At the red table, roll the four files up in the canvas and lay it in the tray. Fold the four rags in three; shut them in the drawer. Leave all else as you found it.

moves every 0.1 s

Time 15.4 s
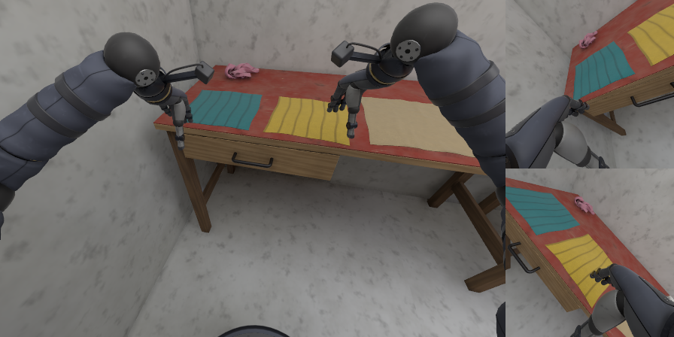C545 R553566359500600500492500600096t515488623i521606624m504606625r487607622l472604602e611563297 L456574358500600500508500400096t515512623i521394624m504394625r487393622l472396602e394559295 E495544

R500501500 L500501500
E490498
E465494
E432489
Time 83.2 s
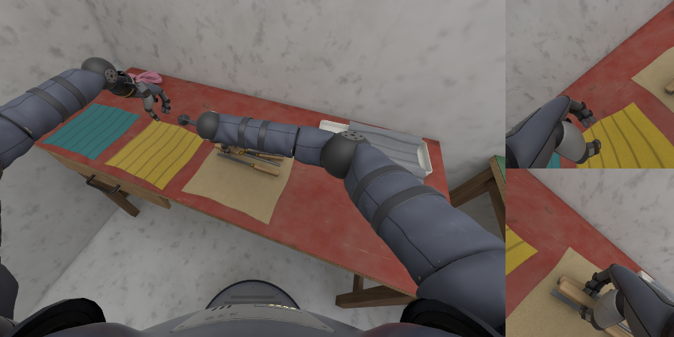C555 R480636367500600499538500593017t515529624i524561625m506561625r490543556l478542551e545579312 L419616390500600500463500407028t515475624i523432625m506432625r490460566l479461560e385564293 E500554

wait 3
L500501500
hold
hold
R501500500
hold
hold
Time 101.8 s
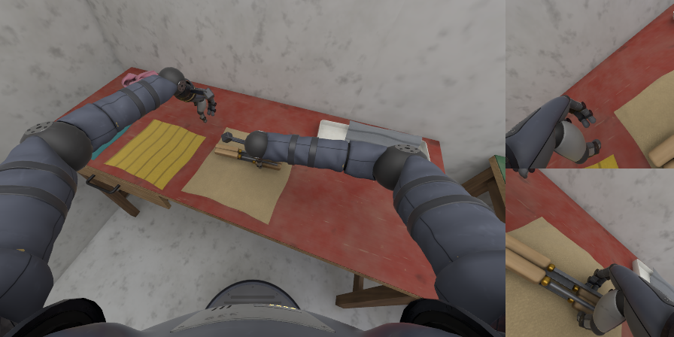C555 R508647363500600500534500594041t515519624i524574626m507575625r490542557l478541552e573584309 L456629402500600500463500407028t515475624i523432625m506432625r490460566l479461560e412570309 E500554

R501501498500501500500
R501501498500502500500
R501501498500502500500
R501501498500502500500i499496499e500497501
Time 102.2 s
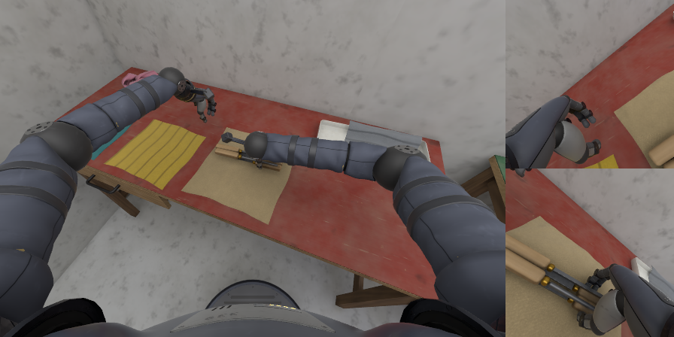C555 R508647363500600500537500593041t515519624i524574626m507575625r490542557l478541552e573584308 L456629402500600500463500407028t515475624i523432625m506432625r490460566l479461560e412570309 E500554

R502501497500502500500
R502501498500502500500
R501501498500502500500
hold
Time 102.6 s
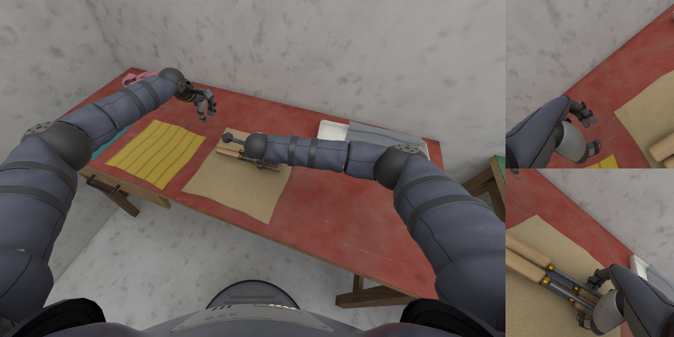C555 R509647362500600500539500592040t515519624i524574625m507575625r490542557l478541552e573584309 L456629402500600500463500407028t515475624i523432625m506432625r490460566l479461560e412570309 E500554

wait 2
Rt500505499i500497500
Rt500502500i500499500m500499500
Rt500499500i500501500m500501500
Rt500498500i500502500m500502500
Rt500497500i500504500m500504500
Rt500496500i500504500m500505500
Rt500494500i500505500m500505500r500499504l500499502
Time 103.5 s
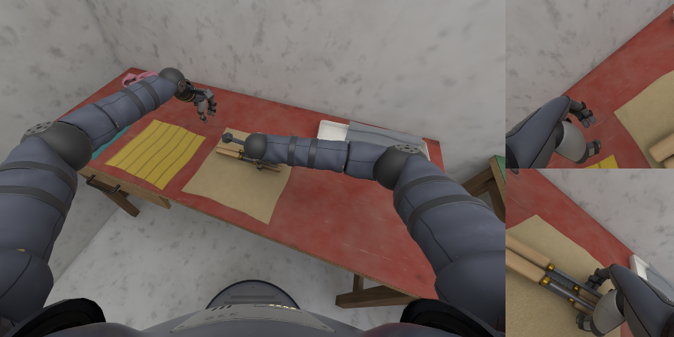C555 R509647362500600500539500592049t515515624i524579625m507580625r490542557l478541552e573584309 L456629402500600500463500407028t515475624i523432625m506432625r490460566l479461560e412570309 E500554

Ri500504500l501497503
Rl501498504
Rr500500502l501498503
Rr500500502l500500502
Rr500500502l500500502
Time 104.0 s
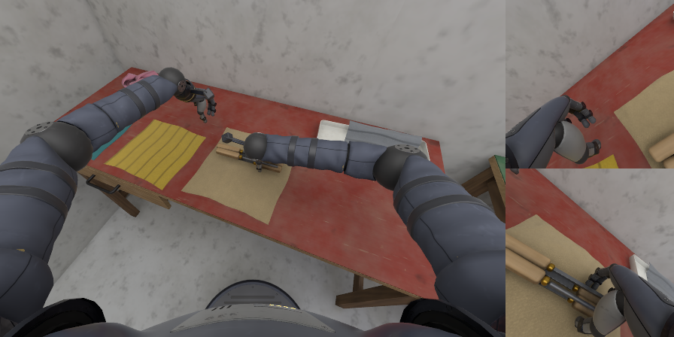C555 R509647362500600500539500592056t515511624i524582625m507582625r490541563l479539557e573584309 L456629402500600500463500407028t515475624i523432625m506432625r490460566l479461560e412570309 E500554

Rr500500502
Rr500500502l500500502
Rr500500502
R501500500
R501496500r500499501
R500490499
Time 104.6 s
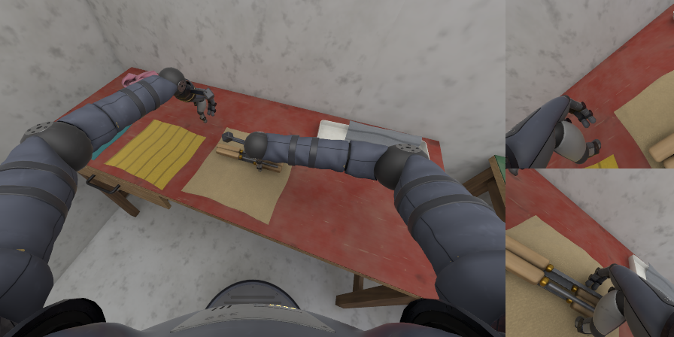C555 R509646362500600500539500592056t515511624i524582625m507582625r490540566l478539559e574584309 L456629402500600500463500407028t515475624i523432625m506432625r490460566l479461560e412570309 E500554

R500485499
R501483500
R501485500
R501488499
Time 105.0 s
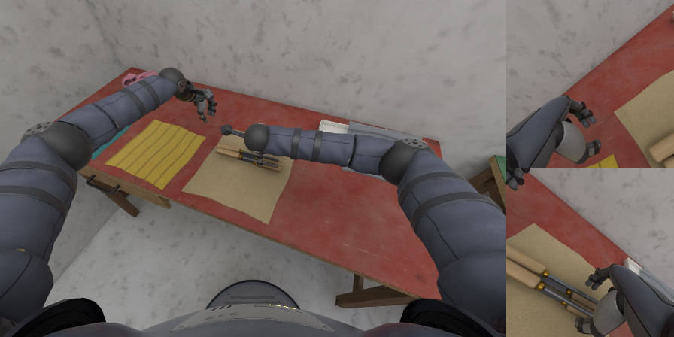C555 R509639361500600500539500592056t515511624i524582625m507582625r490540566l478539559e575581310 L456629402500600500463500407028t515475624i523432625m506432625r490460566l479461560e412570309 E500554

R501494500
R500499500
hold
hold
R503501502t500505500i500496500m499496500 L504502499t500503500i500496500m500497500
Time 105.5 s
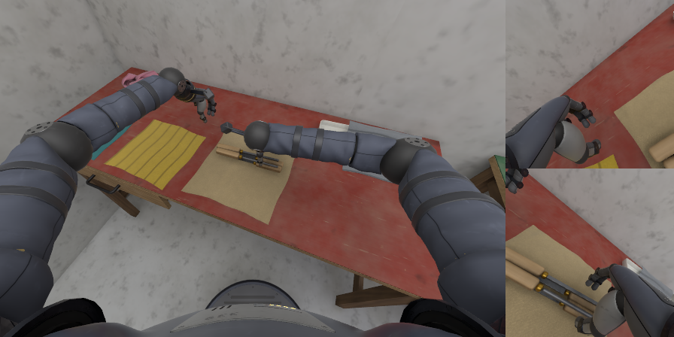C555 R509637361500600500539500592056t515511624i524582625m507582625r490540566l478539559e575580310 L456629402500600500463500407028t515475624i523432625m506432625r490460566l479461560e412570309 E500554

R507501506t500507500i500493500m499493500 L508503499
R512500510t500505500i500498500m500498500r500500499 L514505499501500500500t500503500i500497500
R516500514501499500500i500497500m500498500r499500500 L518507498
R520500518t500504500i500495500m500496500e512492499 L523509497e510501504
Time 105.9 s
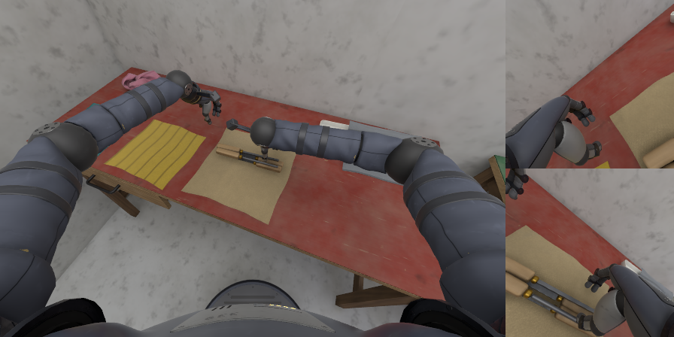C555 R514637366500600501539499592046t515517624i524578625m506578625r490540565l478539559e578580309 L462630402500600501463501407035t515478624i523428625m506429625r490460566l479461560e414571310 E500554

R524499520i500495500r500500501 L527509497501500499500
R525499521501499499500t500504500i500496500m500495500 L529509497
R524499520t500502500m500499500 L527510496
R520501517t500506499i499496499m500498499r500501498l501501499 L523511497501500500500
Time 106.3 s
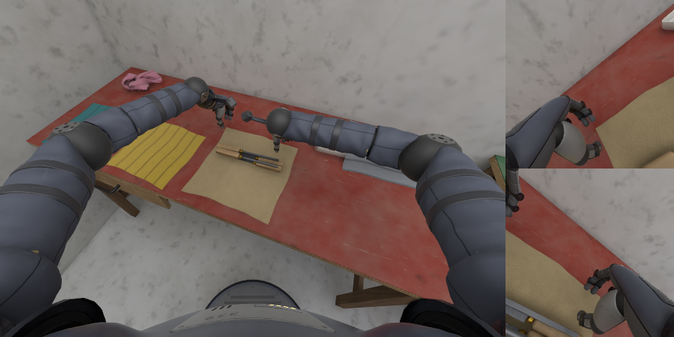C555 R525636375501600502538498593037t515521624i524572625m506572625r490540566l478539559e583577308 L474634401501600501463502407035t515478624i523428625m506429625r490460566l479461560e420572312 E500554

R516504514501500500500t500501500i500499500m500499500r500501500l501500500 L518511498
R510509509t500504500i500498500m500497500r500500499l500500499 L511513499
R505513504t500498501i500502501m500500501r500500501l500500501 L506515499
R502513501 L502514499
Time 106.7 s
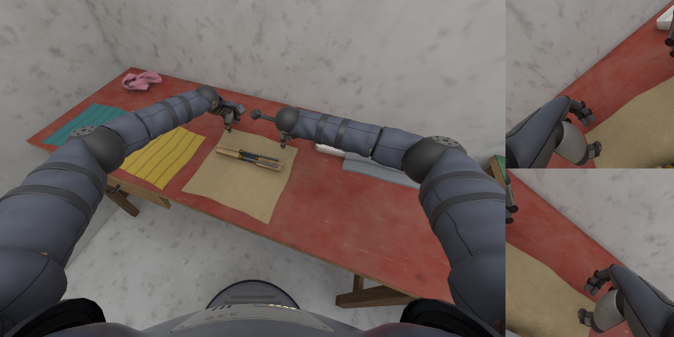C555 R529640379501600502538498593032t515524624i524570625m506570625r490540565l479539559e585578308 L479639400501600502463503407035t515478624i523428625m506429625r490460566l479461560e425575312 E500554

R500511500 L501511500
L500506500
hold
R500501500
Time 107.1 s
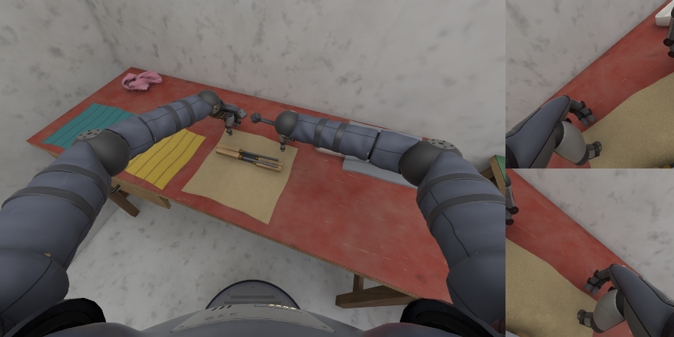C555 R530642379501600502538497593035t515522625i523572626m506571625r490541566l479539559e584579307 L480642400501600502463503407035t515478624i523428625m506429625r490460566l479461560e426577312 E500554

hold
hold
R500503499 L500503500
R500506499 L500506500
R499509499 L500509499
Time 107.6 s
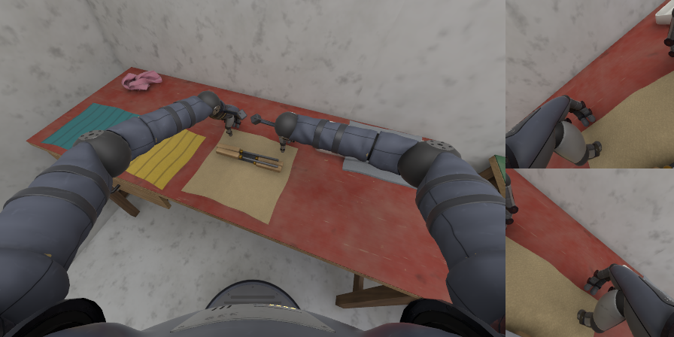C555 R530644379501600502538498593035t515522625i523572626m506571625r490541566l479539559e584580307 L480644400501600502463503407035t515478624i523428625m506429625r490460566l479461560e426577312 E500554

R499510499 L500510499
R500509499e499500500 L500510499
R500507500 L500507499
R500504500 L500504499
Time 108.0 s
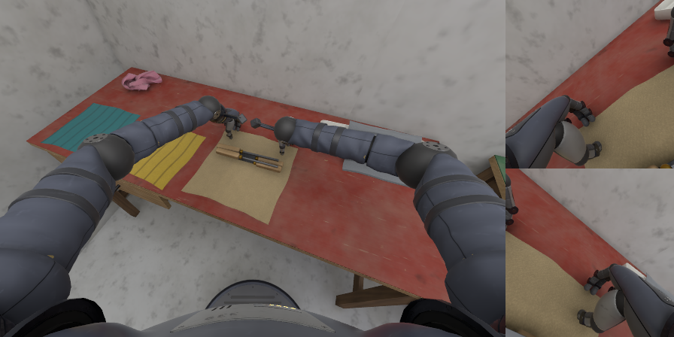C555 R529647379501600502538498593035t515522625i523572626m506571625r490541566l479539559e583581307 L480647399501600502463503407035t515478624i523428625m506429625r490460566l479461560e427579311 E500554

hold
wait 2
R500501500 L500502500
R500503500 L500503500
R500504500 L500504500
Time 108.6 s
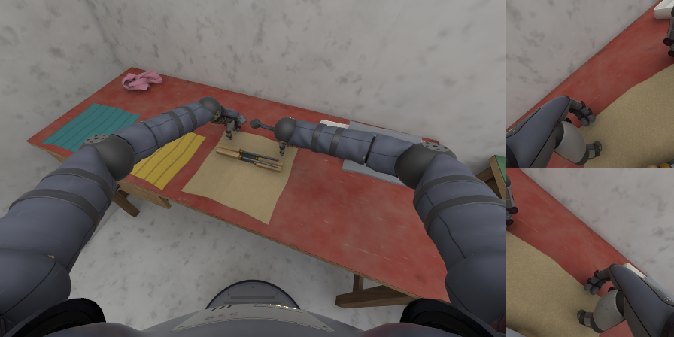C555 R529648379501600502538497593035t515522625i523572626m506571625r490541566l479539559e583581307 L479648400501600502463503407035t515478624i523428625m506429625r490460566l479461560e427580311 E500554

R500504500 L500504500
L500505500
R500505500
L500506500
Lt501500501
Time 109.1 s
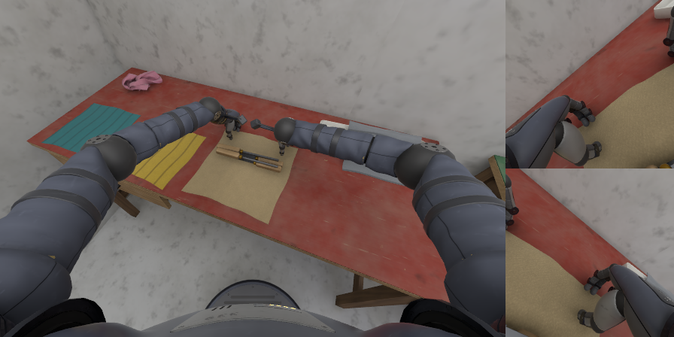C555 R529648379501600502538497593035t515522625i523572626m506571625r490541566l479539559e583581307 L480648400501600502463503407035t514478624i523428625m506429625r490460566l479461560e428580312 E500554

Rt500499500
Lt502500501
hold
Rt500499500
hold
R500505500t500504500i500493500m500495500 Lt501494500i500504500m500505500
R499505498 L499506498
R499505497t500504500i500493499m500495500 L498506497t501493500i500504500m500505500
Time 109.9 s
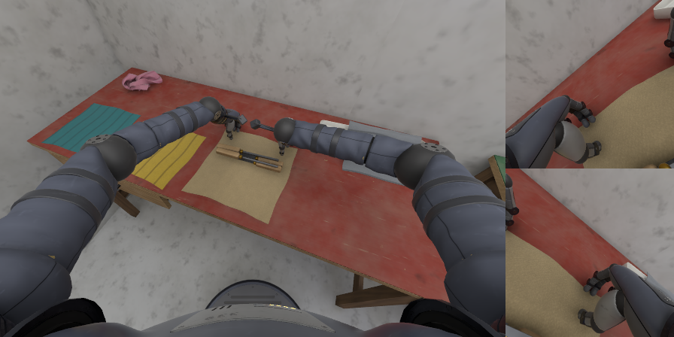C555 R529648379501600503538497593029t514524624i523567626m506568625r490541566l479539559e583581308 L480648400501600502463502407030t514476625i523431625m506432625r490460566l479461560e428580312 E500554

R500505498t501504500i500493499m500495500 L498506498t501493499i500504500m500505500
R500505498t500504500i500494500m500495500 L498506498t501494499i500504500m500505500
R499506497m500495500 L498506497t501494499i500504500m500505500
R499505497t500504500i500495500m500495500 L498506497i500505500m500505500
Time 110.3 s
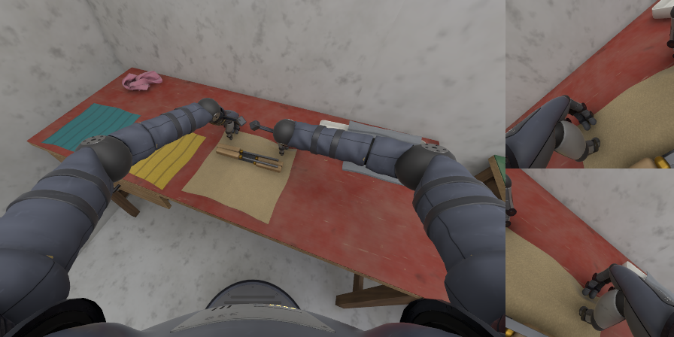C555 R529648378501600503538497593018t515529624i524560626m506562626r490541566l479539559e583582307 L479648398501600502463503407019t514471624i523435625m506438625r490460566l479461560e425580311 E500554

R499505497t500504501i500494500m500495500 L498506498i500505500m500505500
R499506497i500494500m500494500 L499506498t500497500i500505500m500505500
R499506497t500504500i500494500m500494500 L499506497i500505500m500505500
R500506497t501506500i500493500m500494500 L498507497t500497501i500505500m500505500
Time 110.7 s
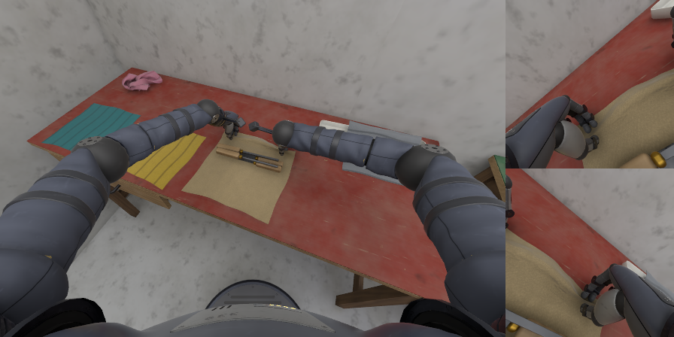C555 R528648377501600503538497593006t514534625i524554626m506556626r490541566l479539559e583582307 L479648397501600503463503407009t514467624i524441625m506444625r490460566l479461560e424580311 E500554

R500506497t501506500i500493499m500494500 L498507497t501497501i500505500m500505500
R500506497m500494500 Lt501497501i500505500m500505500
Rt500506500m500494500 Lt501496500i500506500m500505500
R500506499t500508499m500497499 Lt501495500i500506500m500505500
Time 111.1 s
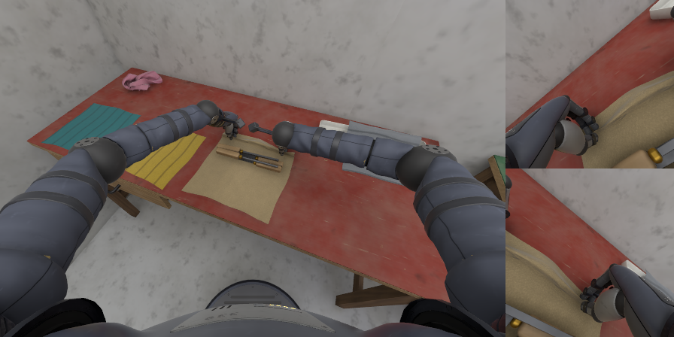C555 R528648376501600503538497593000t515537625i524549625m506551626r490541566l479539559e584582307 L478648397501600503463503407000t514463625i524447626m506449626r490460566l479461560e423580311 E500554

Rt501509497i498496498m500495497 Lt501494500i500507499
Rt502520492i497490496m499490494r500500497l500500498 Lt501493498i499505498m500504498
Rt503530487i495485494m498485492 Lt502480493i497510496m499510495r500500497l500500498
Rt503532485i494485493m497484491r500500497l501500497 Lt504471487i495514494m498515491
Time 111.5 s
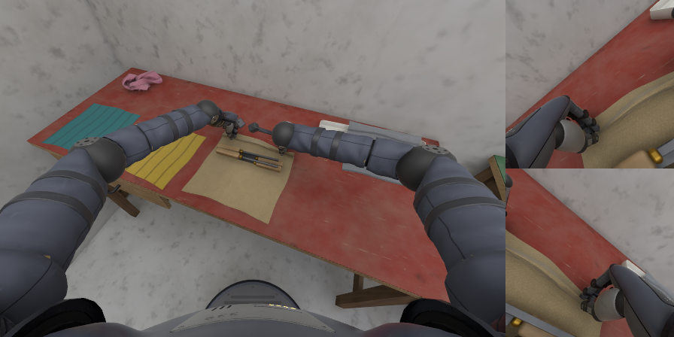C555 R528648376501600503538497593000t515538625i524549625m507550626r490541564l479539558e584582307 L478648397501600503463503407000t514463625i524450625m507450626r490460566l479461559e423580311 E500554

Rr500500497 Lt504468485i495515493m498517490r500500497l501500497
Ri496486493r500500497l501501498 Lr500500497l501499497
Ri494489494r500500497l501500498 Lr500500497
Ri494489495r500500497l500500498 Li497516493m498516491r500500497l500500498
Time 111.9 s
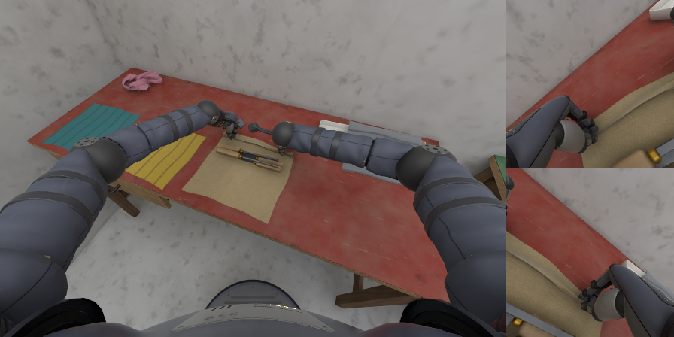C555 R528648376501600503538497593000t515539625i526547625m507550626r490540561l479540555e584582307 L479648397501600503463503407000t513462625i521450626m506450626r490460562l479460556e423580311 E500554

Rl500500498 Lr500500497l500500498
Ri495486493r500501497l500500498 Ll500500498
Ri500484493l500501498 Lr500499497l500499498
Li495512494l500499498
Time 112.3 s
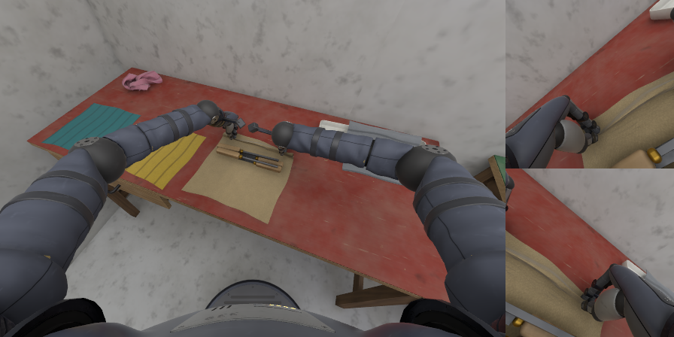C555 R528648376501600503538497593000t515539625i523549625m507550626r491541558l479540553e584582307 L479648397501600503463503407000t514462625i525454624m507450626r490460559l479460553e423580311 E500554

Rr499501499l500501499
Rr499501499l500501499 Li496512494r500499499l500499499
Li499514494l500499499
Rr500501499l500501499 Lr500499499
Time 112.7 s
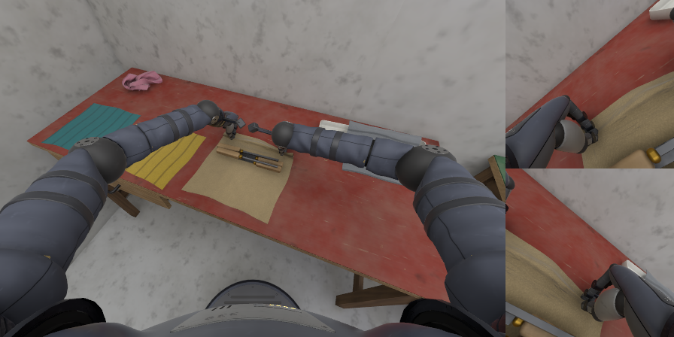C555 R528648376501600503538497593000t515539625i522549625m507549626r490542556l478541551e584582307 L479648397501600503463503407000t514462625i520456623m507450626r490459557l478459551e423580311 E500554

Lr500499499
hold
R501504499500500499500 L497506499500500500500i497509496r499498499
R501501498501500499500r500501500 L497503498501500500500
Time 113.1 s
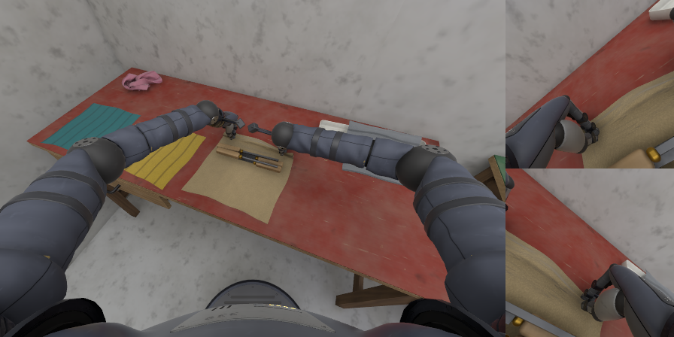C555 R527648375501600503538496593000t515539625i522549625m507549626r490543556l478542551e584582307 L478648396502600504463504407000t514462625i522456623m507450626r490457556l478458551e422580310 E500554

R500498498502500498500 L496499497502500499500
R499494497503500498500 L496495496503500499500
R499490496504500498500 L496491496504500499500i498510495
R499489495504500498500 L498489496504500499500
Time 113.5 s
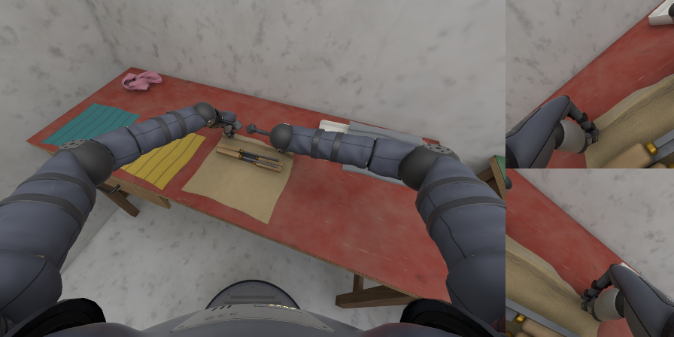C555 R527644374504600508537491592000t515539625i522548625m507549626r490543556l478542551e585581306 L477645394503600508463509408000t514462625i522456623m507450626r490457556l478458551e417580308 E500554

R499491496504499498500 L498491496504500499500
R500493497 L498493497503500499500
R500496498502500499500 L499496498502500499500i497509495
hold
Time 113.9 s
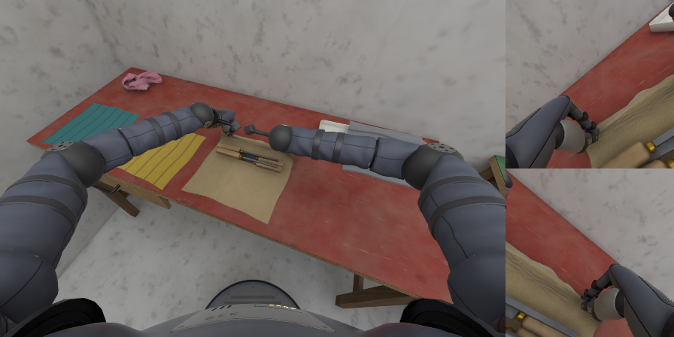C555 R527641373506599512537486592000t515539625i522548625m507549626r490543556l478542551e586580306 L477641393505599512463513408000t515461625i523456623m507450627r490457556l478458551e413580307 E500554

hold
L500501500i496509496m497517490
hold
hold
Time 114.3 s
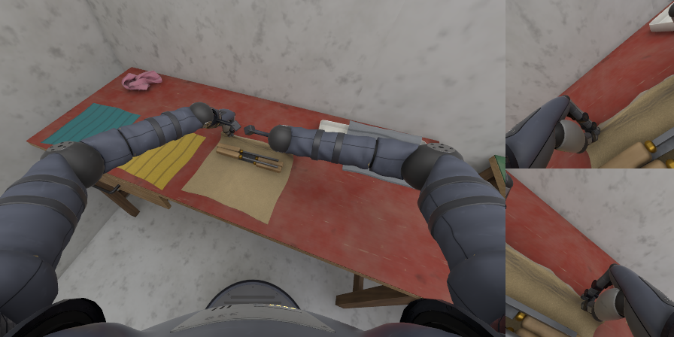C555 R527641373506599512537486592000t515539625i522548625m507549626r490543556l478542551e585581306 L477641393505599512463513408000t515460625i524457623m507450627r490457556l478458551e413580307 E500554

Li495508496
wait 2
R499499498501500500500 L499499498501500499500
R499497496503500499500 L498497496503500498500
R498496494505500498500 L497496494505500498500
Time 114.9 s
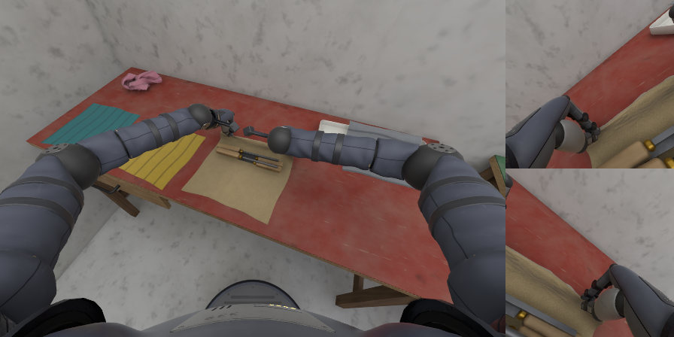C555 R526640372507599515536483592000t515539625i522548625m507549626r490543556l478542551e586581306 L477640392506599515463517409000t515460625i524457623m507450627r490457556l478458551e411580306 E500554

R497494492507500497500 L496495492507500497500
R497494490509500497500 L496493491509500496500
R496494490509500497500e500500500 L495493490509500496500
R496495489509501497500e497500501 L495495489509500496500t504470486
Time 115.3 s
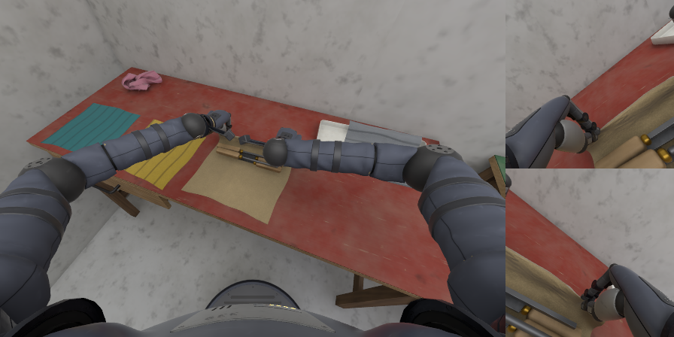C555 R525637368511595528536470589000t515539625i522548625m507549626r490543556l478542551e586581306 L475637389512595528464530412000t515460624i524457623m507450627r490457556l478458551e404584300 E500554

R496496489509501496500 L495497489510500496500
R496498489509500496500 L495498489510500496500
R496499489510500496500 L495499489509500497500
R496500488510500496500 L496500489509500497500t504470486
